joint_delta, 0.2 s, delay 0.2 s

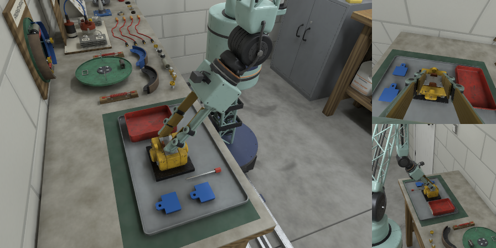R joints 30 48 131 -118 39 -2, 524 -501 105, 0 -64 -77, -100 0 0, 55. Torso joints 252. Base. Camera 1028 -633 637, -69 25 -68, 34 94 1

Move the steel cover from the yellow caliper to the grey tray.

R479455517553489460491 B500500500
